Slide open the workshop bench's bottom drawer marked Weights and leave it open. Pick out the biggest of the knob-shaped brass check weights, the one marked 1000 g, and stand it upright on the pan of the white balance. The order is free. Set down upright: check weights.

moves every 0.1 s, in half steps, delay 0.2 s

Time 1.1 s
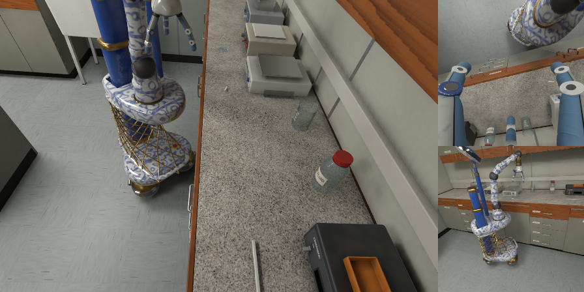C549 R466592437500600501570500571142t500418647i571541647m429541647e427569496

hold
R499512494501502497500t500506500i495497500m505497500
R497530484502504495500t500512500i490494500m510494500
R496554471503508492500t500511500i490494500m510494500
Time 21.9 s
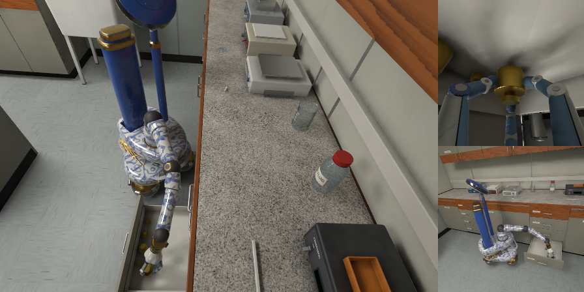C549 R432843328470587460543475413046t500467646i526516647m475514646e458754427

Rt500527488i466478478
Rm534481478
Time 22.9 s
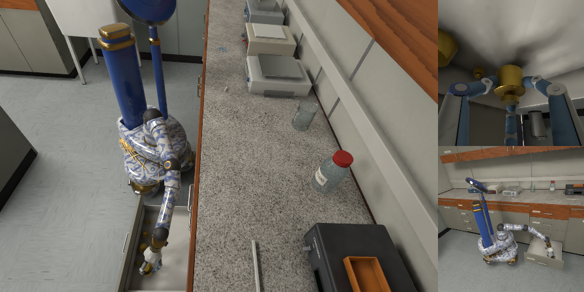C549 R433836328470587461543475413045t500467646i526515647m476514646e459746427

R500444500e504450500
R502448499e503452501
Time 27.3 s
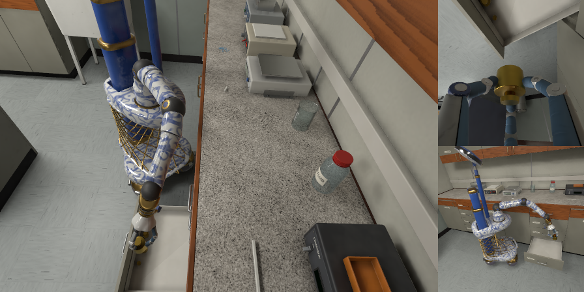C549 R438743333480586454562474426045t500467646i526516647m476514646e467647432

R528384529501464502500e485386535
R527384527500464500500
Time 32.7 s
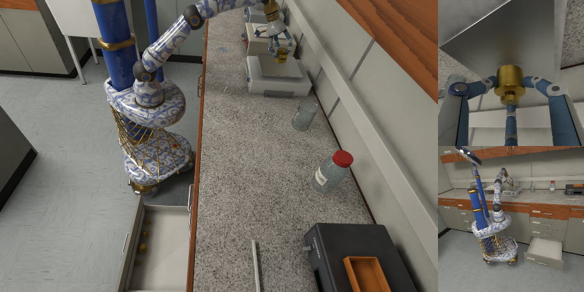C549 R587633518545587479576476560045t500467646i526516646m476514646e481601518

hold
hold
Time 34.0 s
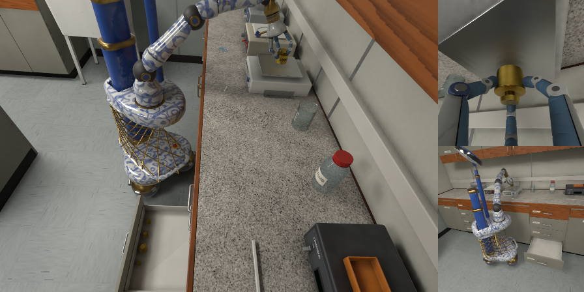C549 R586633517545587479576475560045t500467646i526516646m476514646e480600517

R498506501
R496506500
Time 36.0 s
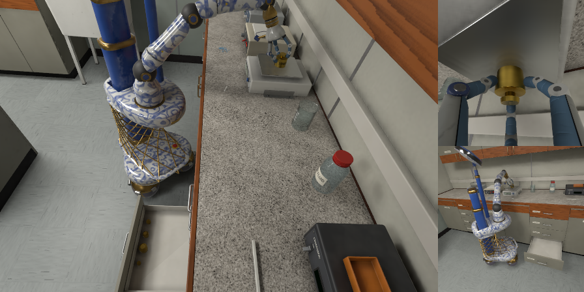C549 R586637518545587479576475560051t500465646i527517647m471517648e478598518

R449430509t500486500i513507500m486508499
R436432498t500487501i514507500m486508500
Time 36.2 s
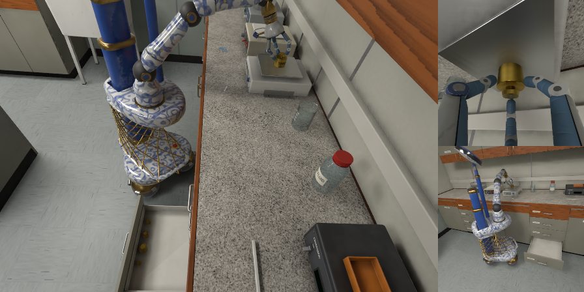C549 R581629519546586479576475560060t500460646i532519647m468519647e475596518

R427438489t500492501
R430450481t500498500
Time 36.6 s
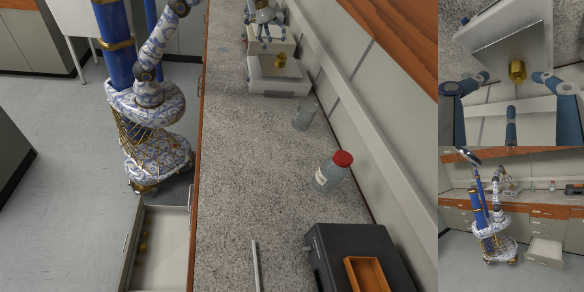C549 R568618517546586479576475560084t500449647i543525647m457525647e462586515

R470482492
hold
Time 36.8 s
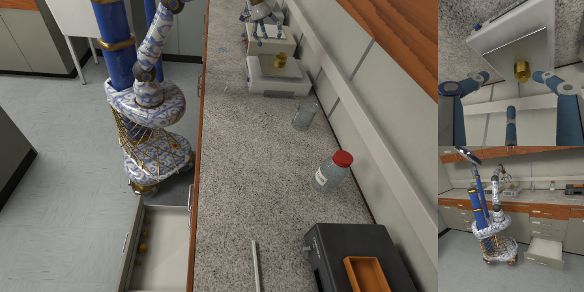C549 R562614516546586479576475560084t500450646i543525647m457525647e457584514

R497496499
R500498500
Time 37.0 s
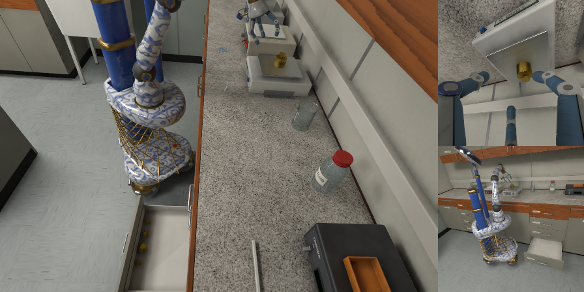C549 R561614515546586479576475560084t500450646i543525647m457525647e456583513

hold
hold
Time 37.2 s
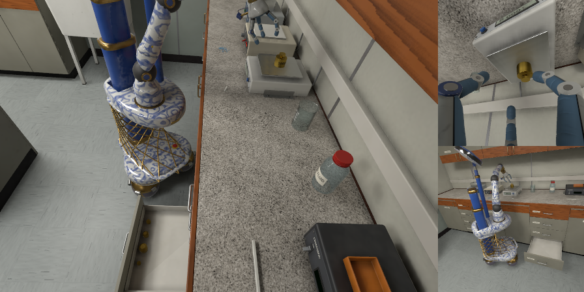C549 R561614515545586478576475560084t500450646i543525647m457525647e456583513

hold
R500500500
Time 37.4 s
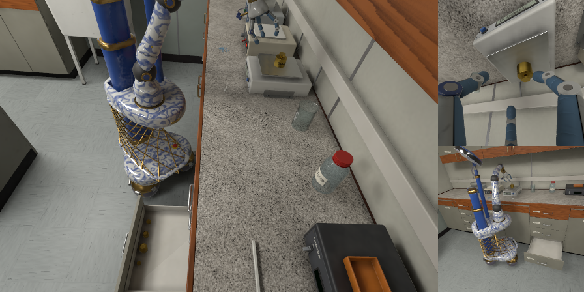C549 R561614515545586478576475560084t500450646i543525647m457525647e456583513

hold
hold
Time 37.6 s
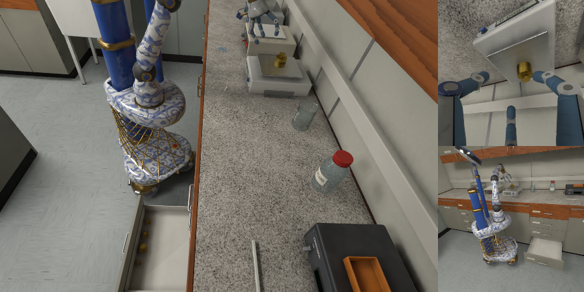C549 R561614515545586478576475560084t500450646i543525647m457525647e456583513

hold
hold
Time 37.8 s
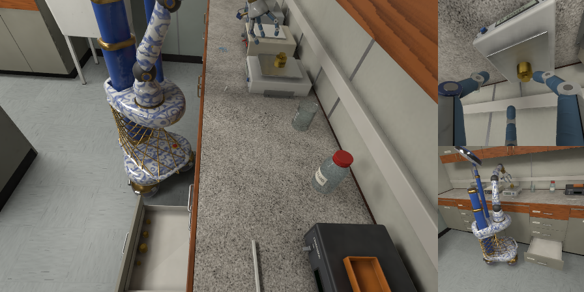C549 R561614515545586478576475560084t500450646i543525647m457525647e456583513

hold
hold
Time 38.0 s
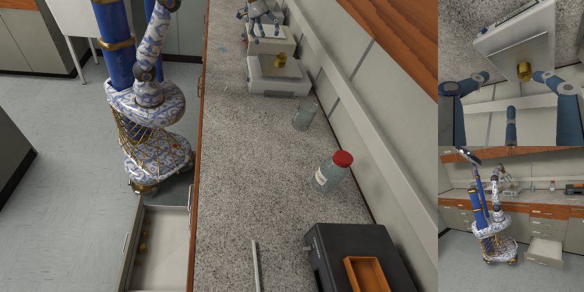C549 R561614515545586478576475560084t500450646i543525647m457525647e456583513

done
